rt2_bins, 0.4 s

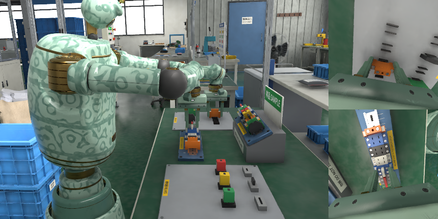R 474 29 71, 0 0 -100, -100 1 0, 29. L 598 338 26, 0 0 -100, -100 1 0, 55. Base. Camera 445 -1066 427, -7 96 -26, 100 7 -3

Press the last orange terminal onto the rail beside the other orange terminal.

0 138 72 139 128 128 128 188 115 83 162 128 128 128 151 128 128 128
